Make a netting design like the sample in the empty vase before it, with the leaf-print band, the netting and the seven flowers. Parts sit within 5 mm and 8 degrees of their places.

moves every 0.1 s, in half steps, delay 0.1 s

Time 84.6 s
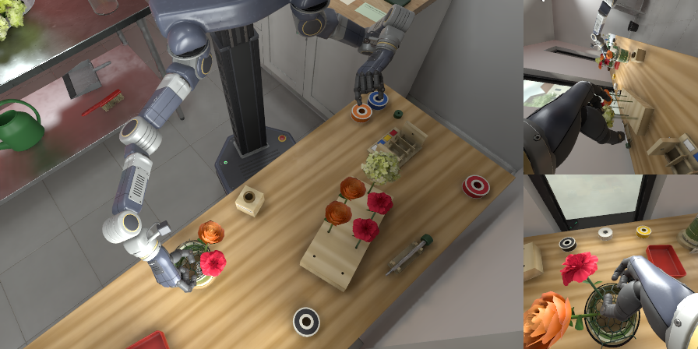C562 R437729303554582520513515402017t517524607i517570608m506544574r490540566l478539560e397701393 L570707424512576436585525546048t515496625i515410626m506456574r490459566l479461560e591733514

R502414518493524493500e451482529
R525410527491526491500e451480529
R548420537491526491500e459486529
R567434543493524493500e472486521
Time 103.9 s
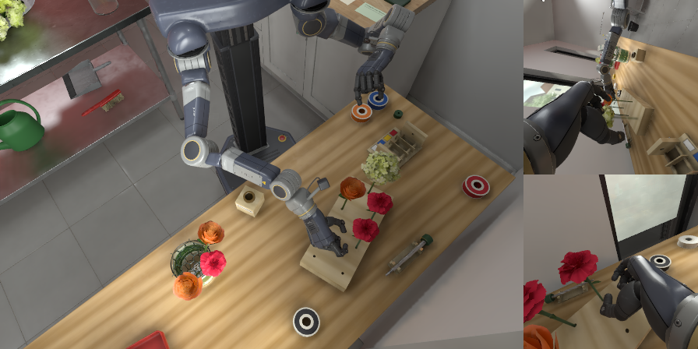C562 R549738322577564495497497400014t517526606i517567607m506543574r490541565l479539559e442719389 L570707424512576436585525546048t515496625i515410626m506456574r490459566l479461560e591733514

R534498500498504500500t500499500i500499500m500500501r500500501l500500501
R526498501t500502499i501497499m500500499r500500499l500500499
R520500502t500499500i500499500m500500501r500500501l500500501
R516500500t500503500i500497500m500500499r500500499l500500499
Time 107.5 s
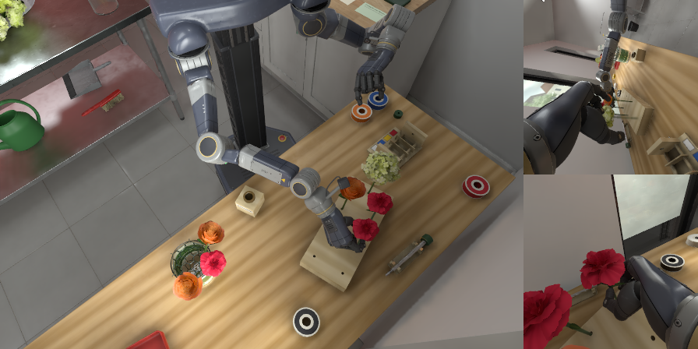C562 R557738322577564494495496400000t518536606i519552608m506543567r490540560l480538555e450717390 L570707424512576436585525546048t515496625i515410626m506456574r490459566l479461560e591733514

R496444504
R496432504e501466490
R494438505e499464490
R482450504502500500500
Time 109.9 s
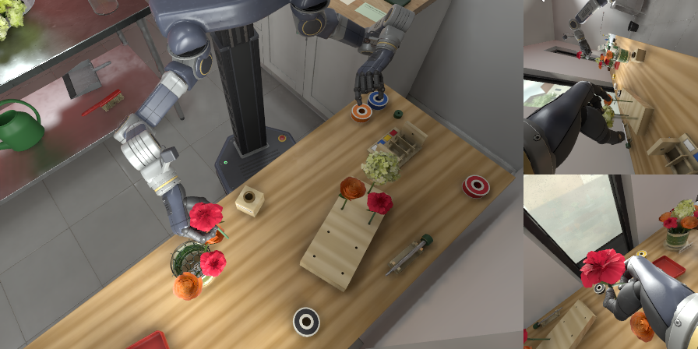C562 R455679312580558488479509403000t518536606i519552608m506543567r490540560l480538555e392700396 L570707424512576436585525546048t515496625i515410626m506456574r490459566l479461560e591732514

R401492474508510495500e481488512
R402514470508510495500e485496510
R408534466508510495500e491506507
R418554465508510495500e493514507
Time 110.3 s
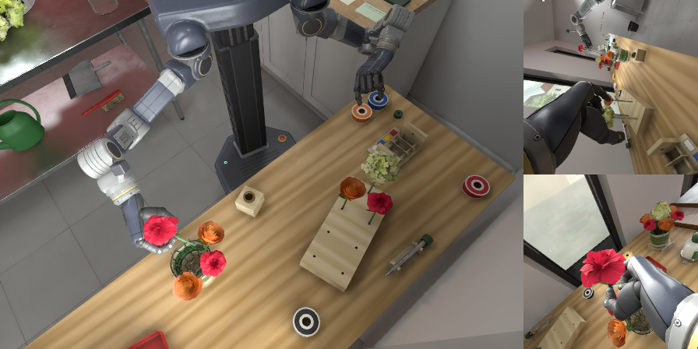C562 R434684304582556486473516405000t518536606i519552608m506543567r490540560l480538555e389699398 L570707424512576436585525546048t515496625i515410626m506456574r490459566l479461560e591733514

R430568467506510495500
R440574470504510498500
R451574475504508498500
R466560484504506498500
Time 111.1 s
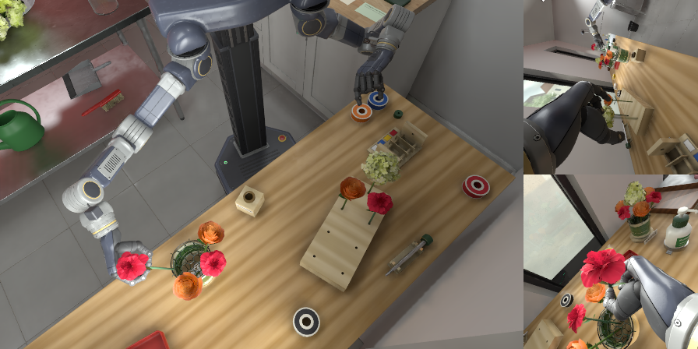C562 R420705296582554483466522408000t518536606i519552608m506543567r490540560l480538555e389708400 L570707424512576436585525546048t515496625i515410626m506456574r490459566l479461560e591733514

hold
R500498502
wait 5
R502496504
hold
hold
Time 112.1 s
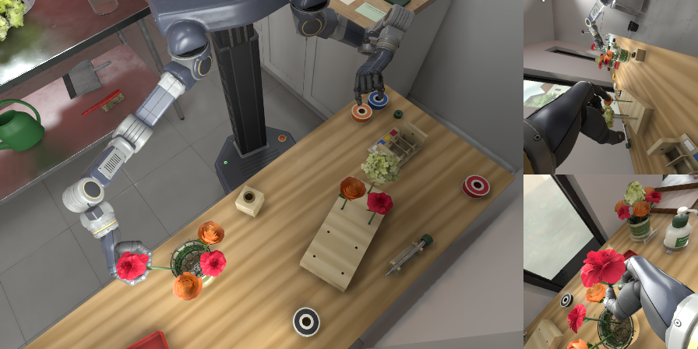C562 R420704296582554483466522408000t518536606i519552608m506543567r490540560l480538555e389707400 L570707424512576436585525546048t515496625i515410626m506456574r490459566l479461560e591733514

R500498504
hold
R500502504
R503518506496498500500
R505538510494498501500
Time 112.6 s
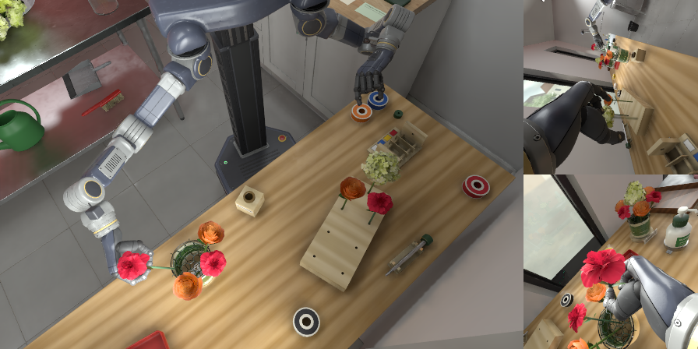C562 R421706297582554483467521408000t518536606i519552608m506543567r490540560l480538555e389709400 L570707424512576436585525546048t515496625i515410626m506456574r490459566l479461560e591733514

R509554511496498500500e494542519
R511560513
R511564513
R511564513
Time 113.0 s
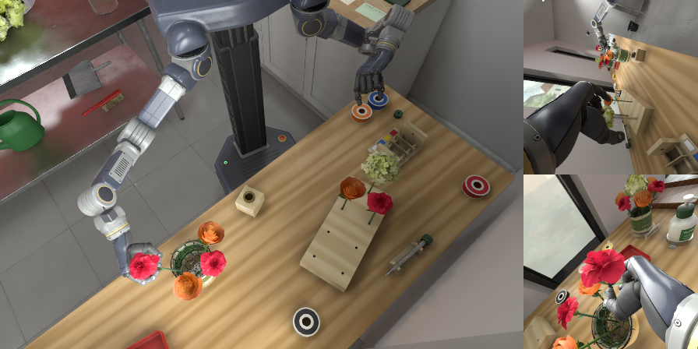C562 R423719299582554482468519407000t518536606i519552608m506543567r490540560l480538555e388719405 L570707424512576436585525546048t515496625i515410626m506456574r490459566l479461560e591733514

R511562511502500498500
R509558509
R507546507504500496500
R502534504505502493500
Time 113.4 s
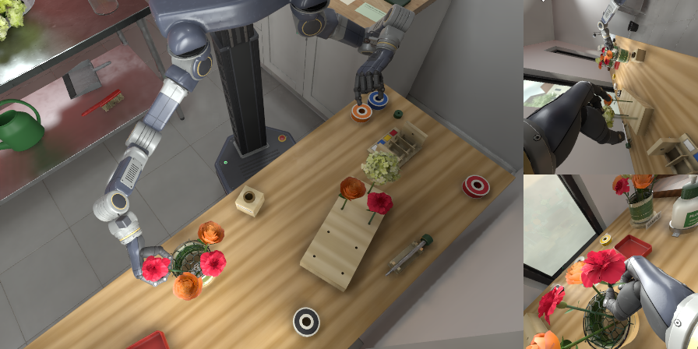C562 R425732300583553483468522408000t518536606i519552608m506543567r490540560l480538555e390727408 L570707424512576436585525546048t515496625i515410626m506456574r490459566l479461560e591733514

R500526502507502493500
R498522502507500493500
R498516502505500493500
R500512502506502495500e500496498
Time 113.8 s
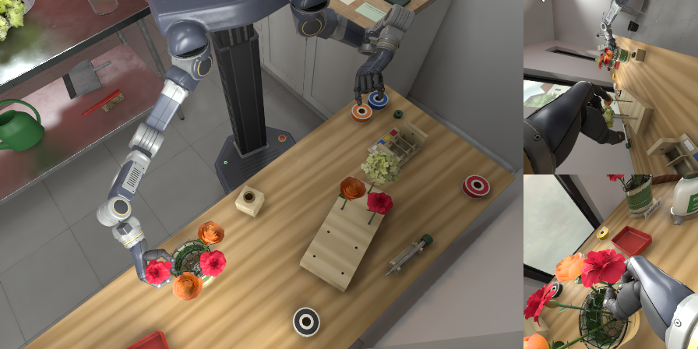C562 R425737300586549485469528409000t518536606i519552608m506543567r490540560l480538555e391729408 L570707424512576436585525546048t515496625i515410626m506456574r490459566l479461560e591733514

hold
hold
R498498502
hold
Rt500503499i500497499l500499500
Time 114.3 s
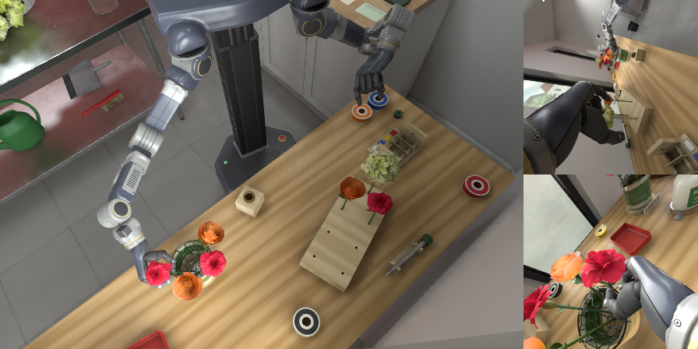C562 R424738300586549485468530410000t518536606i519552608m506543567r490540560l479538555e391728408 L570707424512576436585525546048t515496625i515410626m506456574r490459566l479461560e591733514

Rt500501500i500499500l500499500
Rt500499500i500501500l500501500
Rt500498500i500502500l500501500
Rt500496499i500503499
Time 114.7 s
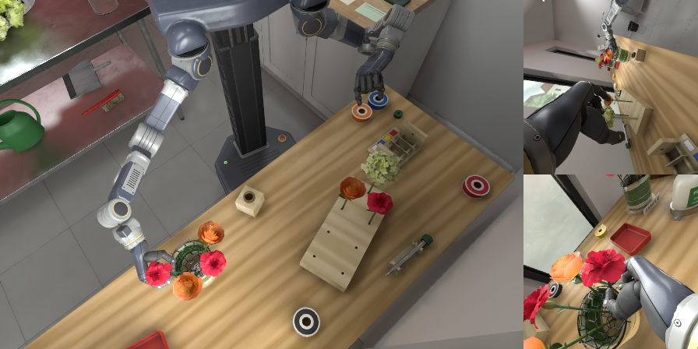C562 R424738300586549485468529410000t517534606i519554609m506543567r490540560l479539555e391728408 L570707424512576436585525546048t515496625i515410626m506456574r490459566l479461560e591733514

Rt500495500i499504500l501500500
Rt499490501i498515500m500500502r500500502l501500502
Rm500501504
Rt500496500i499511499l500500502
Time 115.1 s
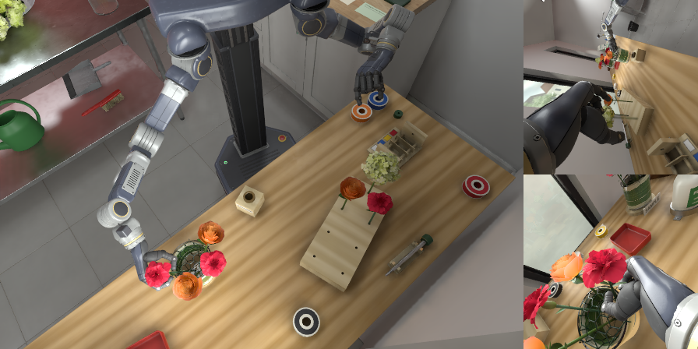C562 R424738300586549485468529410016t517524607i517567608m506544570r490540562l479539556e391728408 L570707424512576436585525546048t515496625i515410626m506456574r490459566l479461560e591733514

Rm500500505r500500502l500500502
Rr500500502
Rr500500502l500500502
Rm500500501r500500502
Rr500500502
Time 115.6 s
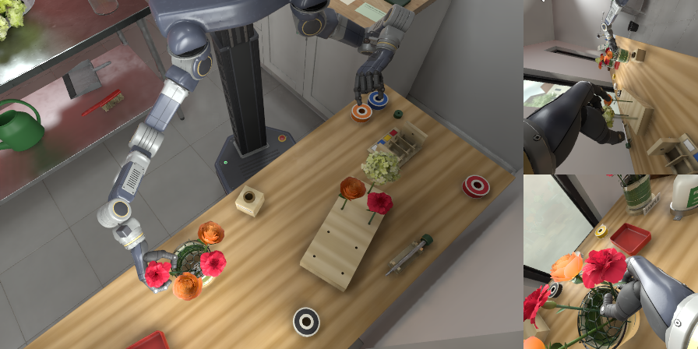C562 R424738300586549485468529410017t517525606i517570608m506543574r490540565l478538559e391728408 L570707424512576436585525546048t515496625i515410626m506456574r490459566l479461560e591733514

R498498504l501501501
R485500508
R467500514
R456500519
R454498521
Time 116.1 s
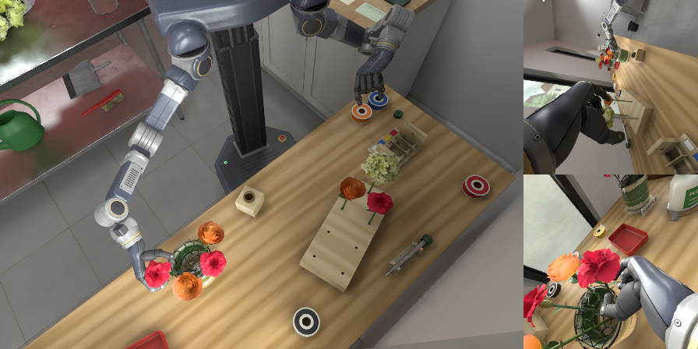C562 R418738302586549485468529410017t517525606i517570608m506543574r490540566l479539560e389729410 L570707424512576436585525546048t515496625i515410626m506456574r490459566l479461560e591733514

R460488516
R465474510
R477470507
R484474504
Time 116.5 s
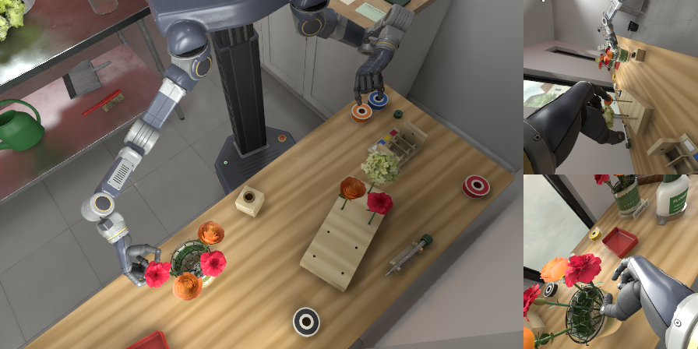C562 R411734305586549485468529410017t517525606i517570608m506543574r490540566l479539560e386726410 L570707424512576436585525546048t515496625i515410626m506456574r490459566l479461560e591733514

R492482503
hold
hold
hold
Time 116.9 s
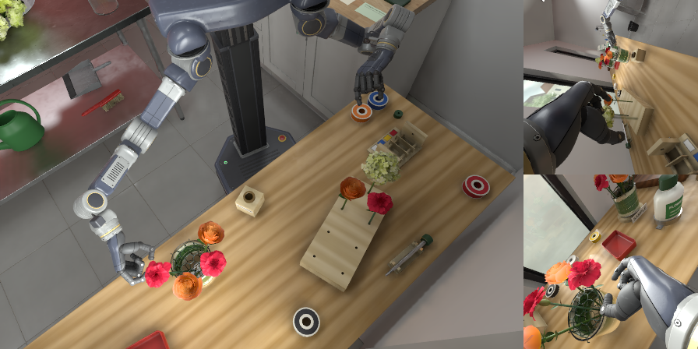C562 R410732305586549485468529410017t517525606i517570608m506543574r490540566l479539560e386725410 L570707424512576436585525546048t515496625i515410626m506456574r490459566l479461560e591733514

Rt500499501i500501502m500500501
Rt501494509i500508511m499501512
Rt502482517i501522517m498510532
Rt499470516i503530514m499538547
Rt500471508i506526505m501559538
Rt498480500i506513499m502545519
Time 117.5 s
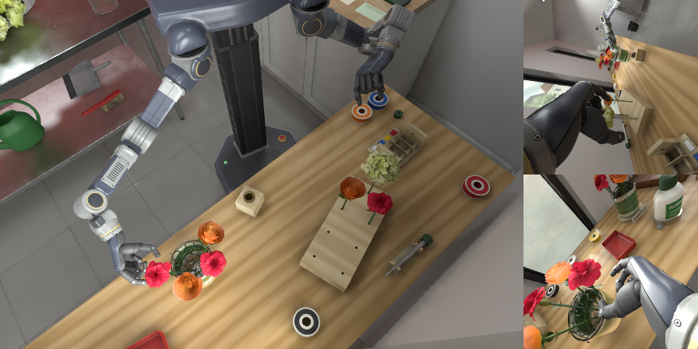C562 R410732305586549485468529410064t518501625i519598626m504564616r490540566l479539560e386725410 L570707424512576436585525546048t515496625i515410626m506456574r490459566l479461560e591733514

Rt498492498i504504499m502527502
Rt497497499m500512499
hold
Rm500504500
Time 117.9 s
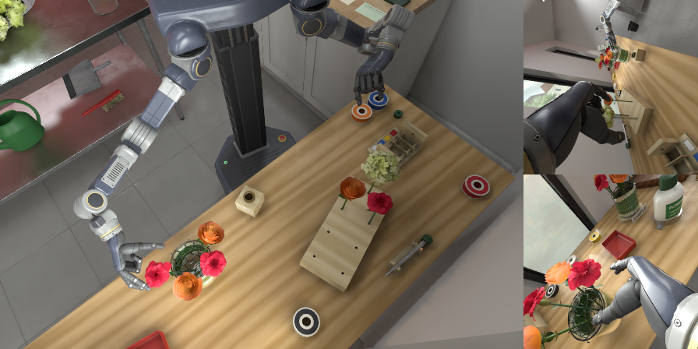C562 R410732305586549485468529410096t515488623i524605625m506604625r490540566l479539560e386725410 L570707424512576436585525546048t515496625i515410626m506456574r490459566l479461560e591733514

hold
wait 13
R493494533498500498500t500504501i500498501m500498500
R493488563t500515501i500490501m500490500e475532551
R507486586498502498500t500516501i500488501m500488500
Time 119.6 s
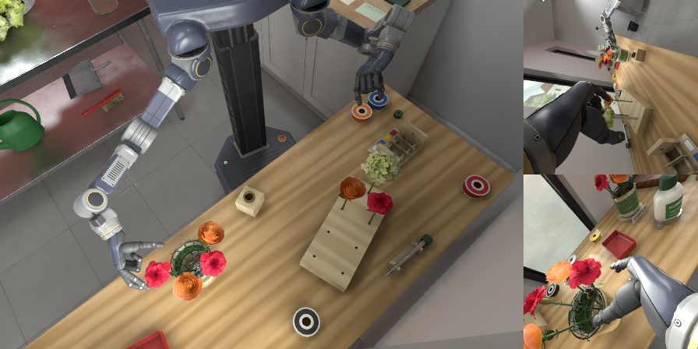C562 R409731311586548484468529410094t515493624i524602626m506603625r490540566l479539560e383729416 L570708424512576436585525546048t515496625i515410626m506456574r490459566l479461560e591733514

R530486595496502498500t500513500i500489500m500488500
R552488593494502497500t500512500i500490499m500488500
R569490585494502497500t500515500i500490500m500488500
R581490576494502497500t500516500i500489500m500488500e521550550
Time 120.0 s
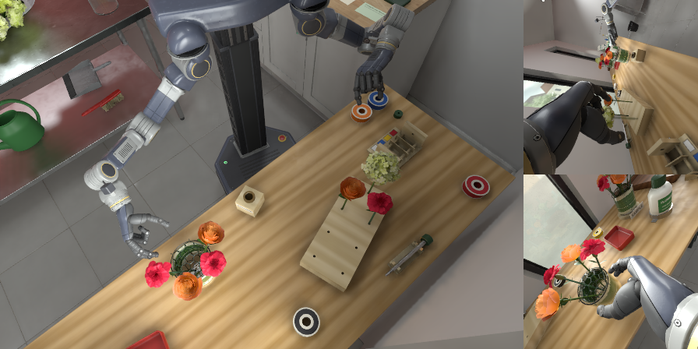C562 R419729331587546480466525410060t515511624i524586625m506587625r490540566l479539560e384743431 L570707424512576436585525546048t515496625i515410626m506456574r490459566l479461560e591733514

R586492569494502497500t500512500i500488500m500488500e527544543
R589494565494502497500t500508500i500488500m500488500e534542537
R591494563494502497500t500501500i500490500m500490500
R595494558494502497500t500501500i500495500m500495500
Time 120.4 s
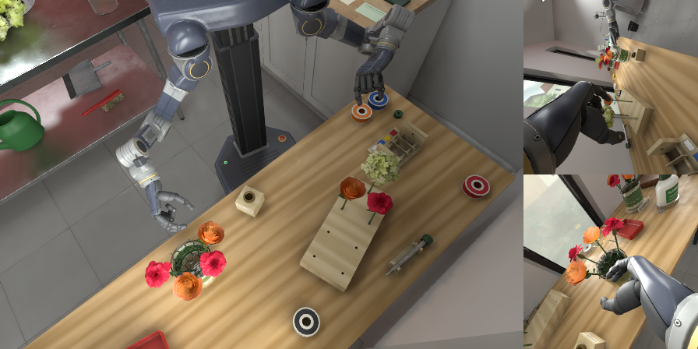C562 R436728343587543476464522409036t515523624i524574625m506574625r490540566l479539560e391752440 L570707424512576436585525546048t515496625i515410626m506456574r490459566l479461560e591732514

R596496554494502497500i500499500m500499500
R596496552491502495500t501506499i500498499m500498499r500500499l500500499e551534521
R596496550491504495500t501501500i500498500m500499500r500500501l500499500e552530521
R598498548492504497500t501505499i500496499m500497499r500500499l500500499e556528516
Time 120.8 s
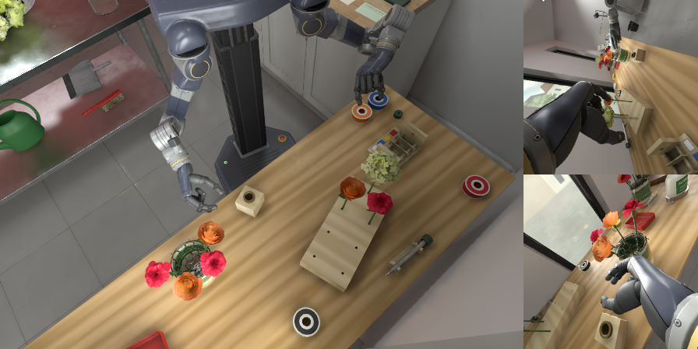C562 R460727356588538471462518409028t515526624i524569625m506570625r490540566l479539559e403760445 L570707424512576436585525546048t515496625i515410626m506456574r490459566l479461560e591732514

R599498546492504497500t500501500i500500501m500500501r500500501l500500501e558524514
R599498542491504495500t500498500i500501500e556520512
R599498540491504495500e551516511
R601500537490504497500e542510501
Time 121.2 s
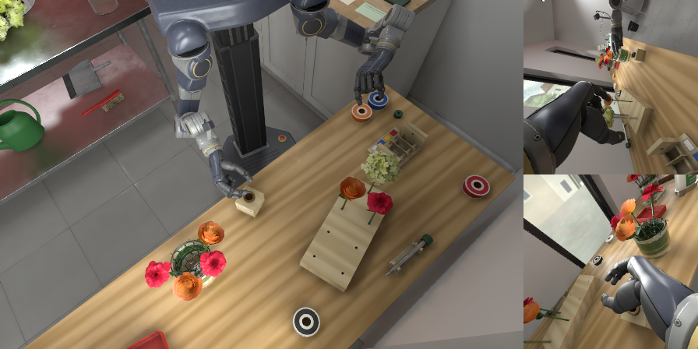C562 R482726365588533466459513410029t515525624i524569625m506570626r490540566l479539560e415765448 L570707424512576436585525546048t515496625i515410626m506456574r490459566l479461560e591732514

R600500535490506497500e533504486
R600502532489506495500e525498467
R602502529489506495500
R603502525489506495500
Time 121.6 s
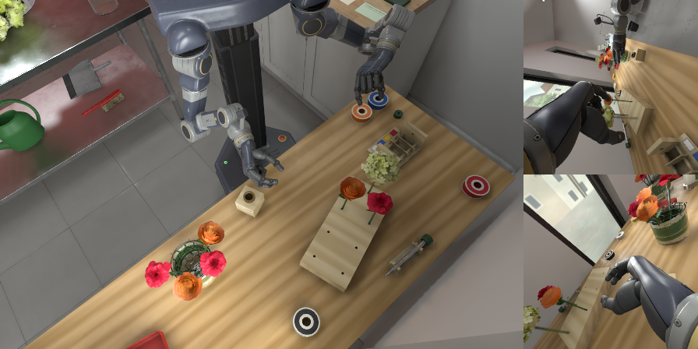C562 R505726372587528460456507411030t515524624i524569625m506570626r490540566l479539560e421765441 L570707424512576436585525546048t515496625i515410626m506456574r490459566l479461560e591733514

R603500523489504495500e542478421
R605500521489504495500e556472420
R606502517489506493500e571470428
R606502513489506493500e580466439
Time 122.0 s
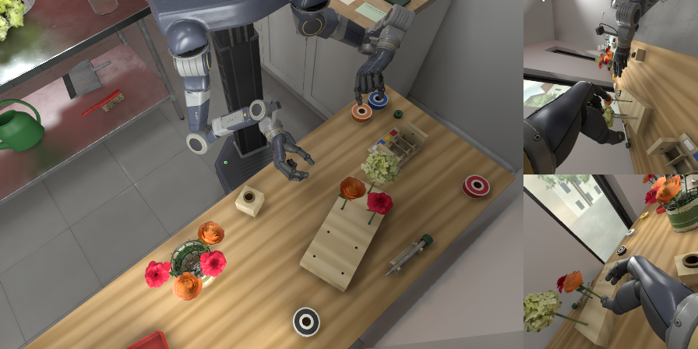C562 R526727376586522455453502412030t515524624i524569625m506570626r490540566l479539560e434759424 L570707424512576436585525546048t515496625i515410626m506456574r490459566l479461560e591733514

R604502511491504495500e583462451
R593502508492502497500e579464465
R579502504494502497500e568468477
R555502502
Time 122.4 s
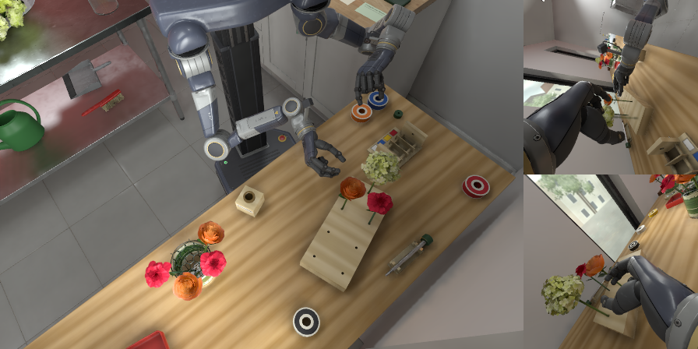C562 R550727377585516450450498414030t515524624i524569625m506570626r490540566l479539560e451752416 L571708424512576436585525546048t515496625i515410626m506456574r490459566l479461560e591733514

R530500501
R512500503500500500500
hold
hold
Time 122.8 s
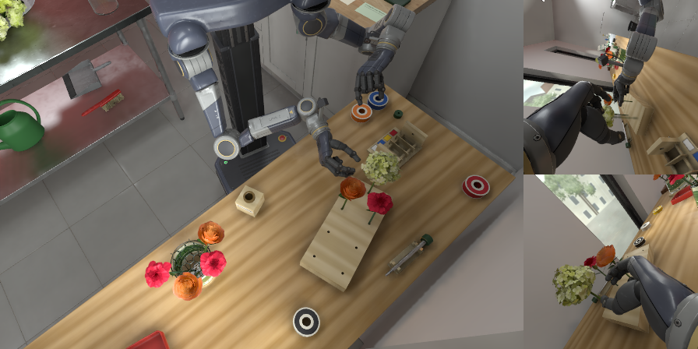C562 R555727377585515450449498414030t515524624i524569625m506570626r490540566l479539560e455750415 L570707424512576436585525546048t515496625i515410626m506456574r490459566l479461560e591732514

hold
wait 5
R494500499
hold
hold
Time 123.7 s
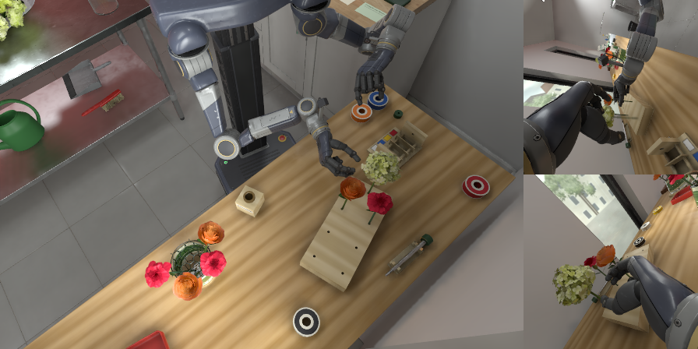C562 R554728377585515450449498414030t515524624i524569625m506570626r490540566l479539560e454750415 L570707424512576436585525546048t515496625i515410626m506456574r490459566l479461560e591733514

hold
R517500490m500499499
R534502478t500505500i500498500m500496499r500500499l500500499
R541502473t500502501m500496500
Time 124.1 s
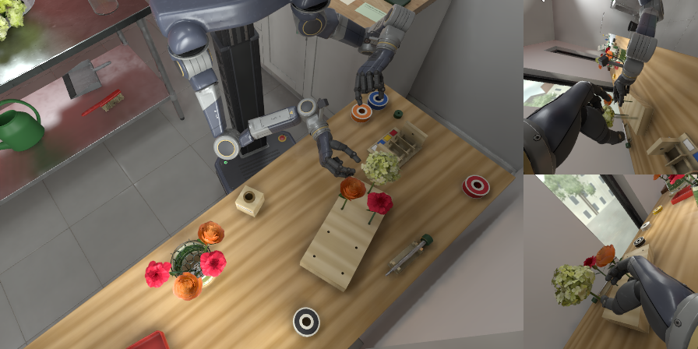C562 R558728374585515450449498414029t515525624i524569625m506568625r490540566l478539560e457748415 L570707424512576436585525546048t515496625i515410626m506456574r490459566l479461560e591733514

R541500473t500502500i500499500m500499500
R536498476t500506498i500496499m500497499r500500498l501500499
R528500481t500502500i500500501m500499500r500500501l501500500
R521500486t500505499i500498500m500497499r500500499l501500500
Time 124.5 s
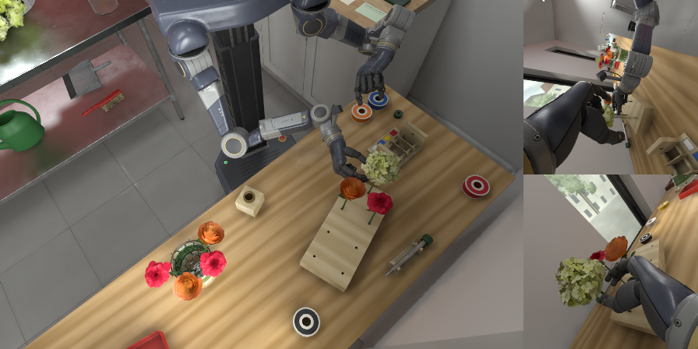C562 R567728369585515450449498414020t515530623i524566625m506565625r490540565l479539559e464744413 L571708424512576436585525546048t515496625i515410626m506456574r490459566l479461560e591733514

R515498490t500508498i500497499m500496499r500500497l500500498
R508498495t500498501i500499500m500501501r500500501l500500501
Rl500500501
Rm500503501r500500502
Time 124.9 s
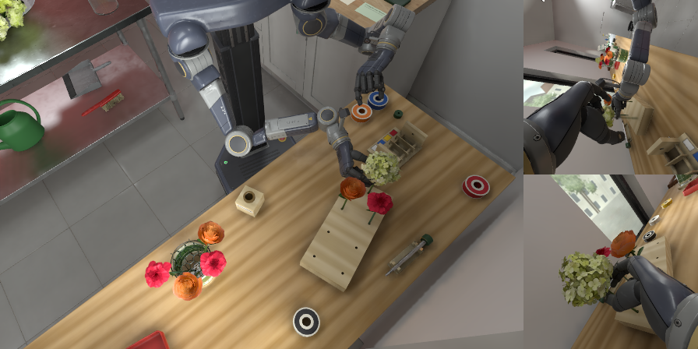C562 R570729367585515450450498414017t515532623i524565625m506564625r490540565l479539559e466742413 L570707424512576436585525546048t515496625i515410626m506456574r490459566l479461560e591732514

R496498502
Re499494494
hold
Rt500506500i500495500m500495500
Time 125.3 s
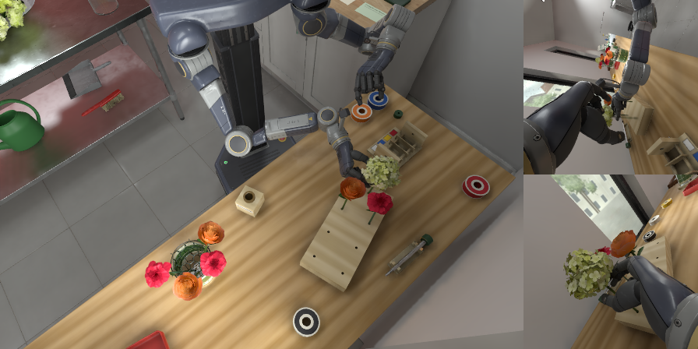C562 R570728368585515450450498414022t515528625i524566626m506566625r490540566l479539559e466741412 L570707424512576436585525546048t515496625i515410626m506456574r490459566l479461560e591732514

hold
Rt500506500i500494500m500495500
Rt500506500i500494500m500495500
Rt500505500i500494500m500495500
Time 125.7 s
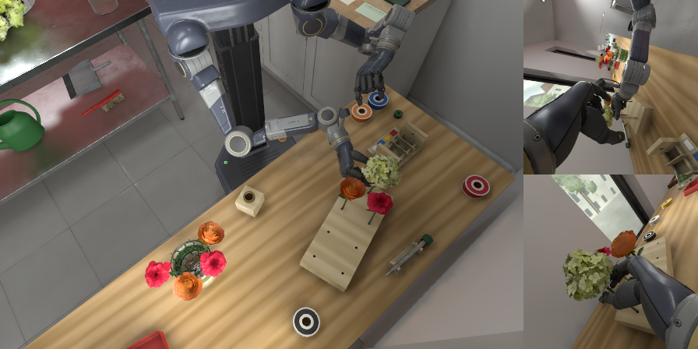C562 R570728368585515450450498414011t515534625i524560626m506560625r490540566l479539559e466741412 L570707424512576436585525546048t515496625i515410626m506456574r490459566l479461560e591733514

Rt500505500i500494500m500495500
Rt500506500i500494500m500495500
Ri500495500m500495500
Rt500503499i499497499m500499500
